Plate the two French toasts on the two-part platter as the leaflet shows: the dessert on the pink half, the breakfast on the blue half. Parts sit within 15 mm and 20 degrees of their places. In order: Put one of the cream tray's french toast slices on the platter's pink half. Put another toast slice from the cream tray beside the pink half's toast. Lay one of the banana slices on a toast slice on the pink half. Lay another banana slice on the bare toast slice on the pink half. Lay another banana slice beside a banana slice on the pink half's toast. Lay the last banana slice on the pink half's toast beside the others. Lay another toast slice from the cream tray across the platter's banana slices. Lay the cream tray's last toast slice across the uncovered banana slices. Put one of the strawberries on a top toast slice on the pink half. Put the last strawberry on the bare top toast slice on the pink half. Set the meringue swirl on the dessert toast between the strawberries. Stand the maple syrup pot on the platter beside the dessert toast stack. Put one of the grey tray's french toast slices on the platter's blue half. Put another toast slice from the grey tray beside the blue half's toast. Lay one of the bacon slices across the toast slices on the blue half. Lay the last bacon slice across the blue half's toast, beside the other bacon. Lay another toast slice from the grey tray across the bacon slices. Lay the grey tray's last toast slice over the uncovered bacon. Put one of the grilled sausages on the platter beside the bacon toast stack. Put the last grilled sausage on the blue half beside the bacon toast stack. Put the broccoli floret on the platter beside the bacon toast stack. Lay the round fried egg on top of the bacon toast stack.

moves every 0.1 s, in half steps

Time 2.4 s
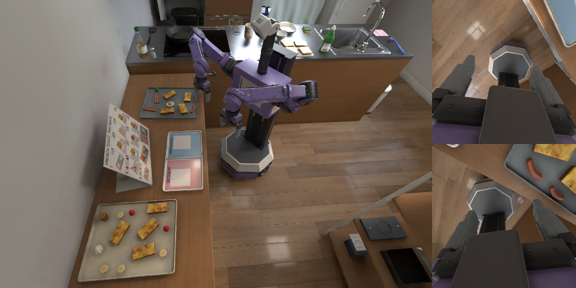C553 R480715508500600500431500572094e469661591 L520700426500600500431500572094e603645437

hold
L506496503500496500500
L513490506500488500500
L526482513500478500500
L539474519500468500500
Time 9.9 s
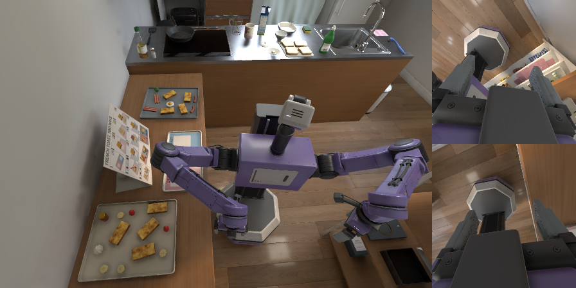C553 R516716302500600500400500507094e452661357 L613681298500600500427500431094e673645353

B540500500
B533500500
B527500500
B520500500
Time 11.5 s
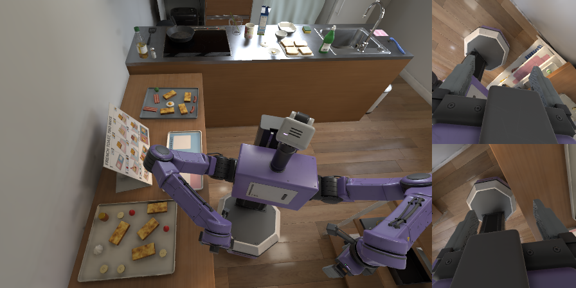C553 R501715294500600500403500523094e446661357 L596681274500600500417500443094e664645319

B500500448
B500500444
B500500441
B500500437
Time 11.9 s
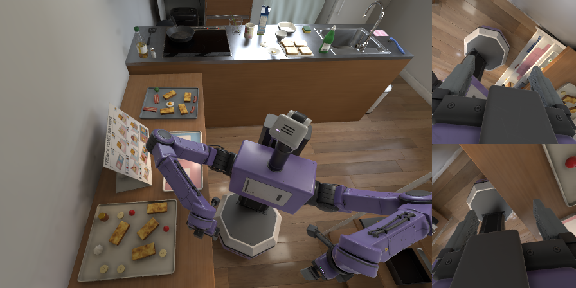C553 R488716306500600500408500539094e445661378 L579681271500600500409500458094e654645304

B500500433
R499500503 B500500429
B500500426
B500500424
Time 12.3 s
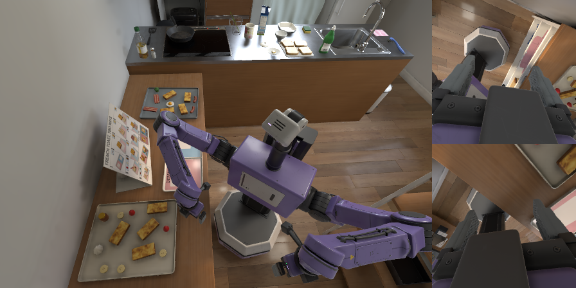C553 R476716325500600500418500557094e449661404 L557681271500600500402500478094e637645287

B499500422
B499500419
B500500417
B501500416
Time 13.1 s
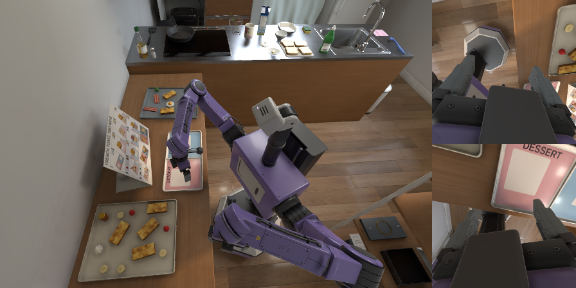C553 R463716376500600500456500590094e478661459 L508681290500600500404500528094e586645266

B500500413
B500500413
B500500414
B500500415
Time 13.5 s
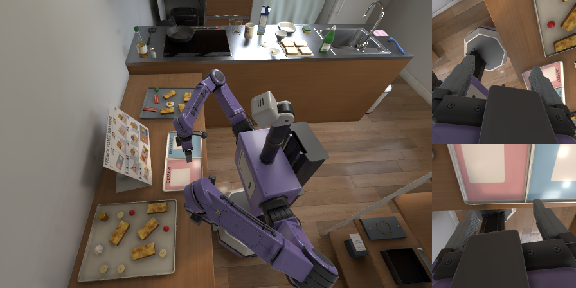C553 R467716403500600500480500598094e503661480 L488681309500600500414500552094e558645265

B500500417
B500500419
B500500421
B500500424
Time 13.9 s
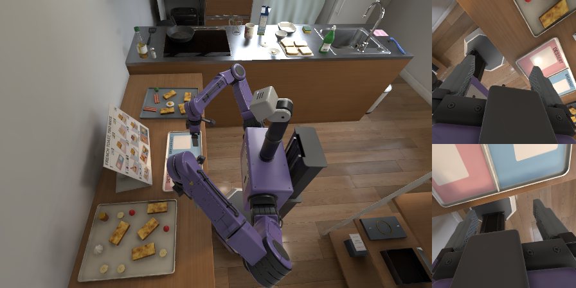C553 R477716427500600500505500600094e530661493 L475681330500600500430500571094e531645271

B500500427
B500500430
B500500432
B500500436
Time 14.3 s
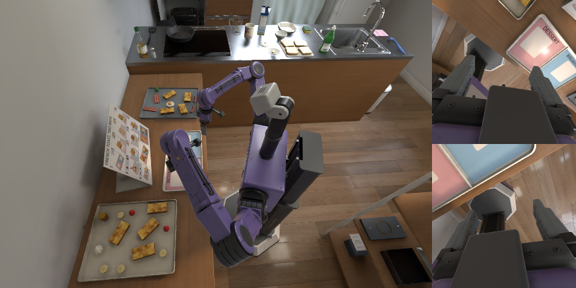C553 R491716446500600500526500597094e556661498 L467681352500600500446500584094e510645282

B500500440
B500500445
B500500449
B500500453
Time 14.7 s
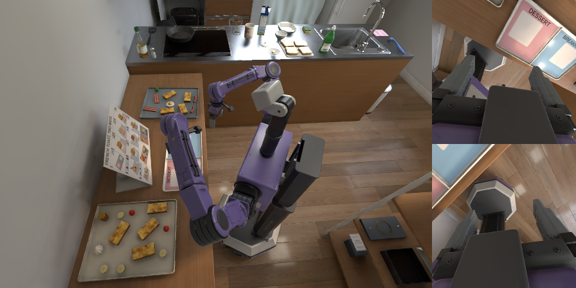C553 R504716458500600500542500591094e577661498 L465681369500600500461500592094e495645293

L501500497 B500500458
R497500499 B500500463
B500500468
B500500472
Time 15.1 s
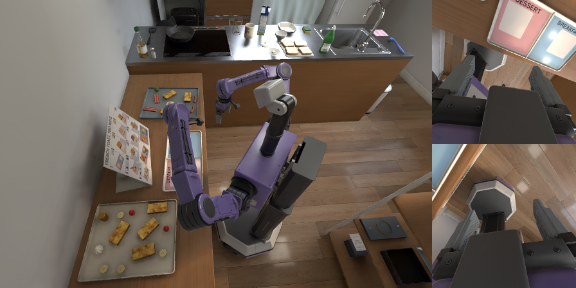C553 R514716465500600500552500585094e591661497 L465681381500600500472500596094e486645302

B500500478
B500500483
L499500498 B500500489
B500500494
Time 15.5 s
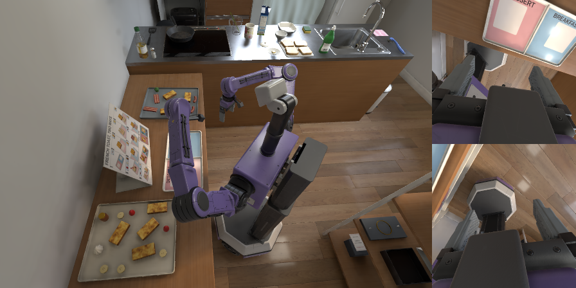C553 R519716468500600500557500582094e598661495 L466681387500600500478500597094e482645307

hold
hold
hold
L486514499500496500467e483512498
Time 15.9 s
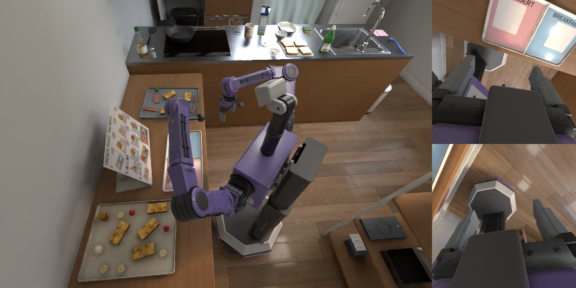C553 R519716468500600500557500582094e598661495 L465681387500600500478500598094e482645307

L467530498500490500500e464528498
L438552496500484500500e441548497
L418568494500478500500e438554496
L405580495500474500500e443554498
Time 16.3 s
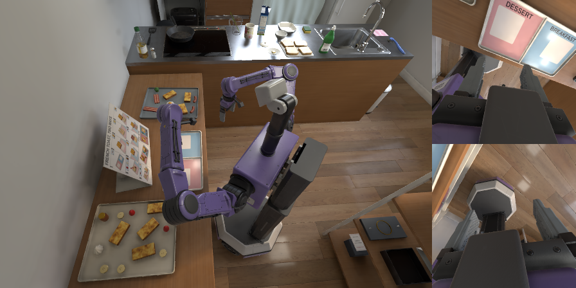C553 R519716468500600500557500582094e598661495 L456689386500600500469500595061e474651306

L402586494500472500500
L400586495500472500500
L402586494500472500500
L406580494501474502500
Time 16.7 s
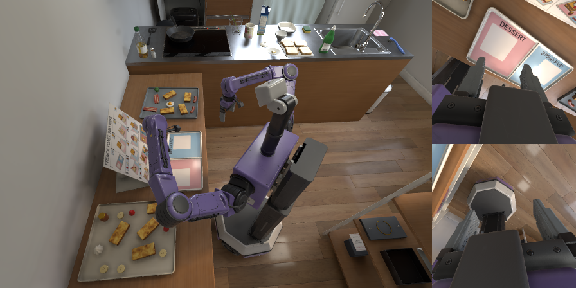C553 R519716468500600500557500582094e598661495 L440703386501600500454501589061e468658307

L416572495501478502500
L433558495501482502500
L450542497501486502500
L469526499
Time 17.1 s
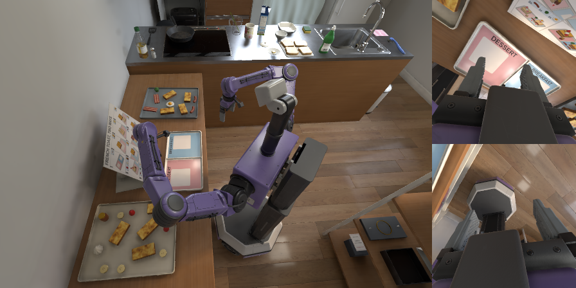C553 R519716468500600500557500582094e598661495 L429713385501600500446500584061e464662308

hold
hold
hold
hold
Le508486502
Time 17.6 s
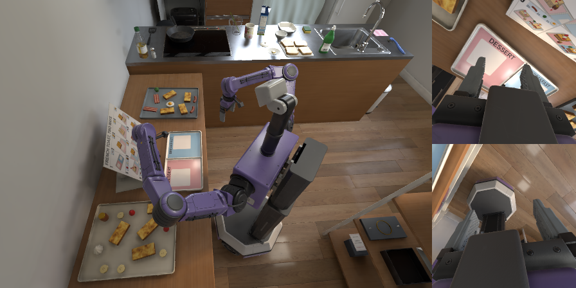C553 R519716468500600500557500582094e598661495 L428714385500600500445500583061e463662309

Le523462512
Le540440521
Le552426530
Le560422540
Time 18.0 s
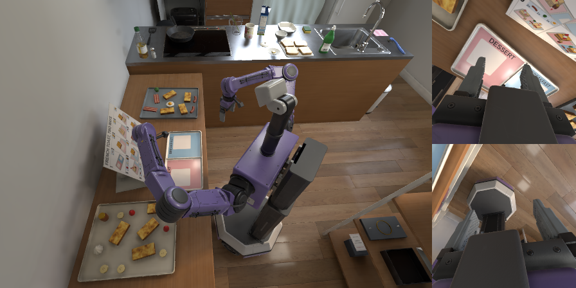C553 R519716468500600500557500582094e598661495 L428714385500600500445500584061e468655311

Le565422548
Le568426558
Le571430568
Le571438575
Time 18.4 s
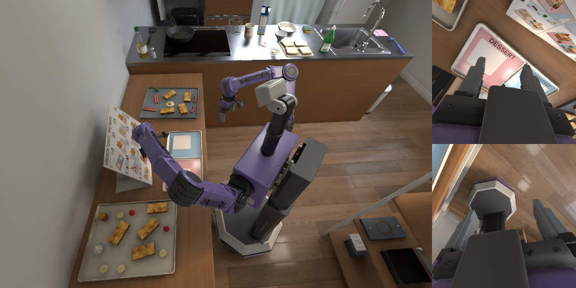C553 R519716468500600500557500582094e598661495 L428714385500600500445500584061e479643320

Le570446582
Le570456589
Le561468583
hold
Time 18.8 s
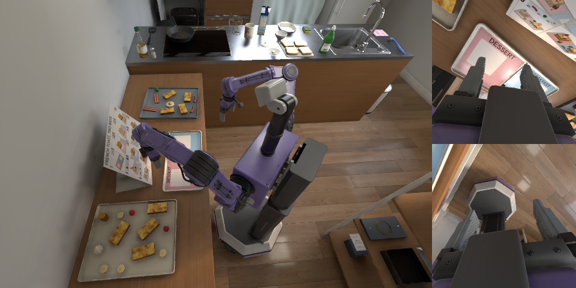C553 R519716468500600500557500582094e598661495 L428714385500600500445500584061e490635334

hold
hold
hold
hold
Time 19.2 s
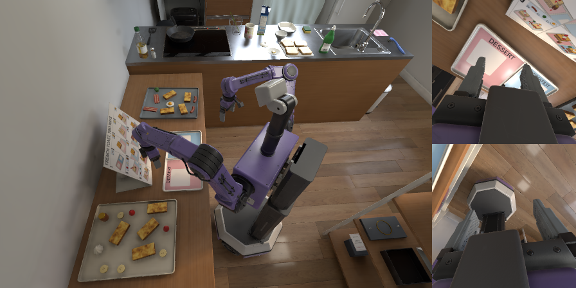C553 R519716468500600500557500582094e598661495 L428713385500600500445500583061e492634337

hold
L497508479500496500500
L489518453500490500500
L479530420500482500500
L469540393500476500500
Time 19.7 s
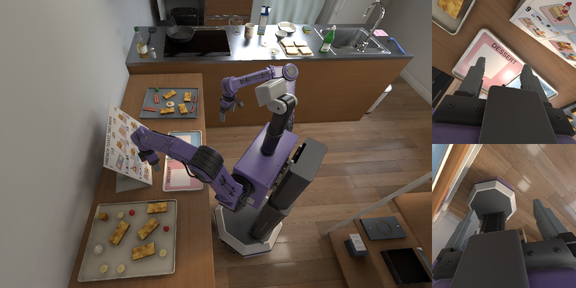C553 R519716468500600500557500582094e598661495 L426716379500600500441500581061e492634334

L463548378500474500500
L457550373500472500500
L454552372500470500500
L448552373498470501500e468520461
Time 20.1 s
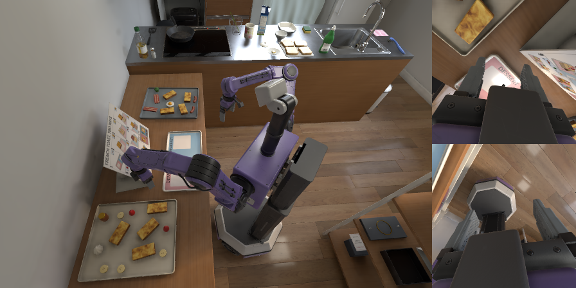C553 R519716468500600500557500582094e598661495 L420724359500600501429500571061e490635328

L445552375498470501500
L438552376498470501500
L433554379498470501500
L430554381498470501500
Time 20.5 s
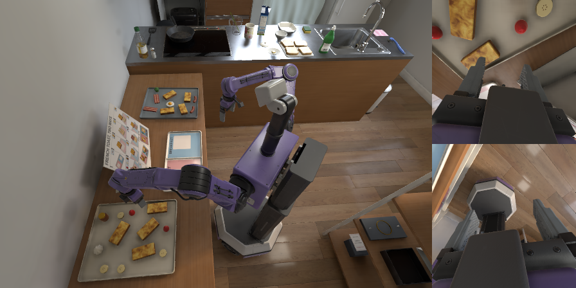C553 R519716468500600500557500582094e598661495 L410732339500600501419500558061e483639322

L424552384498470501500e436550470
L422552388498472501500e434558466
L423550399498474501500
L430546411498476501500
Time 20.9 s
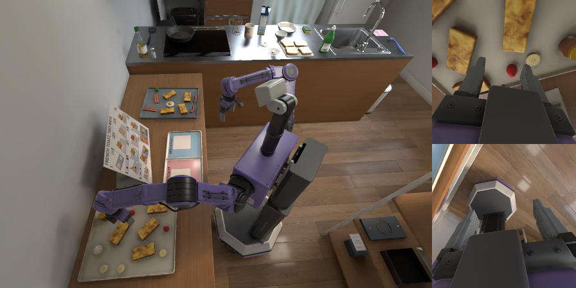C553 R519716468500600500557500582094e598661495 L398741321501600500410500544061e473648317

L446542434498482501500
L461538456499486503500
L477526476
hold
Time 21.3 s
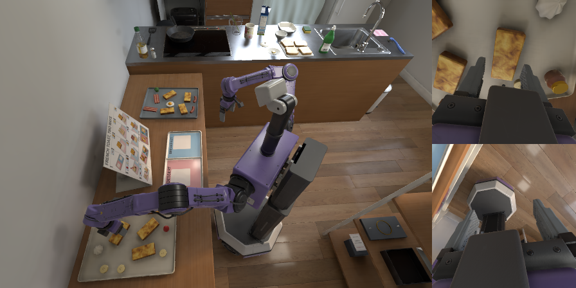C553 R519716468500600500557500582094e598661495 L391747312500600500407500536061e466656315

hold
L500500500500500500500
L500500500
hold
hold
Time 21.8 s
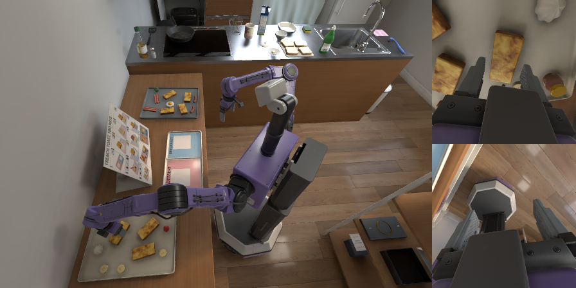C553 R519716468500600500557500582094e598661495 L390748312500600500407500536061e466656315

L500502500
L498506501
L497510499
L497512499
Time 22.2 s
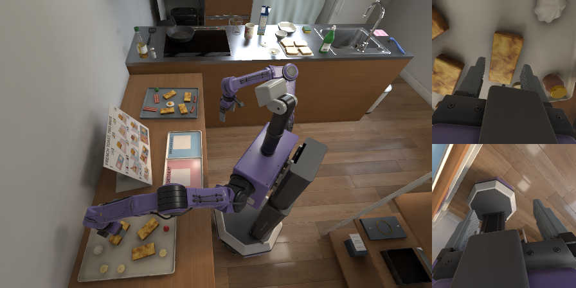C553 R519716468500600500557500582094e598661495 L390749312500600500407500536061e465657315

L497514499500502500500
L500514500
L500514500
L500514500
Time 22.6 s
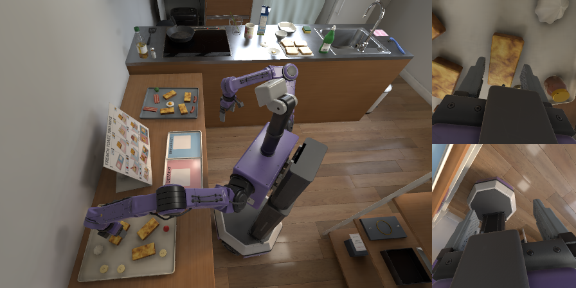C553 R519716468500600500557500582094e598661495 L390751312500600500407500536061e464658315

L500514500500500500497
L500516500500500500496
L500516500
L502516499500500500497
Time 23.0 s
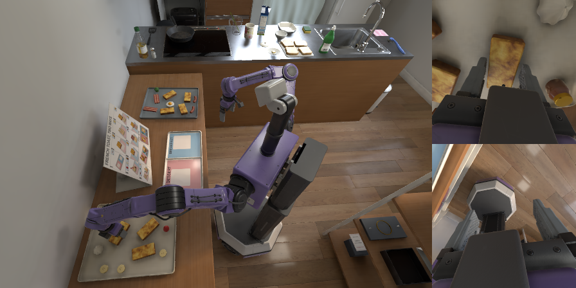C553 R519716468500600500557500582094e598661495 L390754312500600500407500537054e464659315

L500514500
L500514500
L500510500
hold
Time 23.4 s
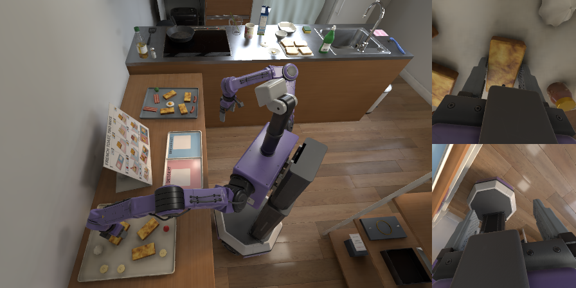C553 R519716468500600500557500582094e598661495 L390756312500600500407500536054e463660315

hold
hold
L500502500500500500497
L500500500500500500496
L500500500500500500497
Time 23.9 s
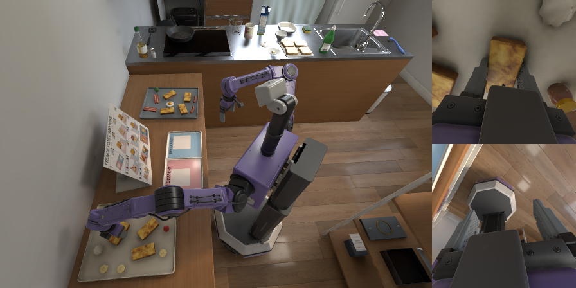C553 R519716468500600500557500582094e598661495 L390756312500600500407500536050e463660315

hold
L501500502500500500497
hold
L500500500
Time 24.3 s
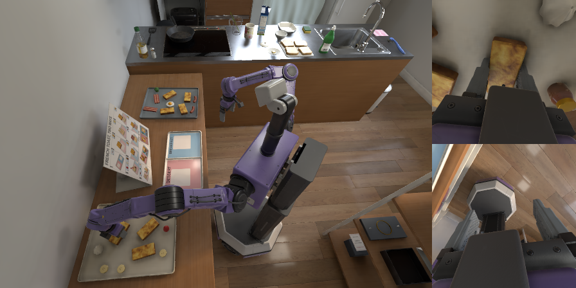C553 R519716468500600500557500582094e598661495 L390756312500600500407500536046e463660315

hold
L500500500500500500497
L500500500500500500496
L500500500500500500508
